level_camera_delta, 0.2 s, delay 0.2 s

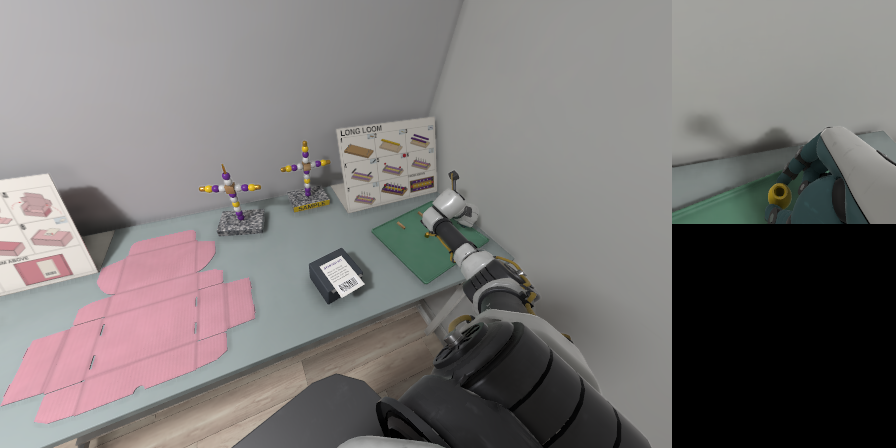R 480 577 649, 8 81 59, 99 0 -13, 9, tips 15 30 124, 15 63 125, 7 43 69, -10 40 61, -21 40 55. Base. Head -35 41. Camera 628, 2 70 71, 100 -3 0

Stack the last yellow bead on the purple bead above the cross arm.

R411455495499475500491t501504499i501495499m500500495r500501496l500500498 B500500500 E500500
